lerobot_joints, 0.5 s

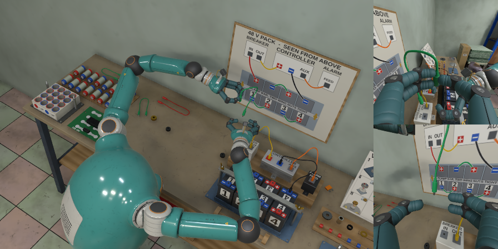R joints 101 65 -60 111 -126 26 -45, 599 17 320, 61 78 -16, 79 -62 -1, 42, tips 0 -30 130, 12 29 130, -12 29 130. L joints 129 77 -76 102 -68 28 -85, 580 38 446, 56 -80 -23, -82 -57 -1, 4, tips 0 12 130, 12 -8 131, -12 -10 132. Torso joints 423. Base. Camera -250 -936 1603, 35 59 -73, 89 -46 5
{"right_j1.pos": 101.3, "right_j2.pos": 65.2, "right_j3.pos": -59.6, "right_j4.pos": 111.1, "right_j5.pos": -126.2, "right_j6.pos": 25.8, "right_j7.pos": -44.6, "right_grip.pos": 34, "right_thumb_x.pos": 0.0, "right_thumb_y.pos": -30.4, "right_thumb_z.pos": 129.7, "right_index_x.pos": 11.5, "right_index_y.pos": 29.0, "right_index_z.pos": 130.5, "right_middle_x.pos": -11.5, "right_middle_y.pos": 29.0, "right_middle_z.pos": 130.4, "left_j1.pos": 129.3, "left_j2.pos": 77.3, "left_j3.pos": -75.7, "left_j4.pos": 102.2, "left_j5.pos": -67.9, "left_j6.pos": 27.6, "left_j7.pos": -85.3, "left_grip.pos": 3, "left_thumb_x.pos": 0.0, "left_thumb_y.pos": 12.0, "left_thumb_z.pos": 130.2, "left_index_x.pos": 11.5, "left_index_y.pos": -7.9, "left_index_z.pos": 131.5, "left_middle_x.pos": -11.5, "left_middle_y.pos": -10.2, "left_middle_z.pos": 131.6, "t1.pos": 423.0, "forward.pos": 0.0, "left.pos": 0.0, "turn_left.pos": 0.0}

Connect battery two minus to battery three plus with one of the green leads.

{"right_j1.pos": 114.3, "right_j2.pos": 58.9, "right_j3.pos": -67.2, "right_j4.pos": 96.7, "right_j5.pos": -95.5, "right_j6.pos": 31.8, "right_j7.pos": -61.3, "right_grip.pos": 21, "right_thumb_x.pos": 0.0, "right_thumb_y.pos": -23.3, "right_thumb_z.pos": 129.8, "right_index_x.pos": 11.5, "right_index_y.pos": 19.5, "right_index_z.pos": 130.4, "right_middle_x.pos": -11.5, "right_middle_y.pos": 19.6, "right_middle_z.pos": 130.4, "left_j1.pos": 129.3, "left_j2.pos": 77.2, "left_j3.pos": -75.7, "left_j4.pos": 102.2, "left_j5.pos": -67.9, "left_j6.pos": 27.6, "left_j7.pos": -85.3, "left_grip.pos": 0, "left_thumb_x.pos": 0.0, "left_thumb_y.pos": -6.2, "left_thumb_z.pos": 117.1, "left_index_x.pos": 11.5, "left_index_y.pos": 7.0, "left_index_z.pos": 121.4, "left_middle_x.pos": -11.5, "left_middle_y.pos": 6.7, "left_middle_z.pos": 121.5, "t1.pos": 422.9, "forward.pos": 0.0, "left.pos": 0.0, "turn_left.pos": 0.0}
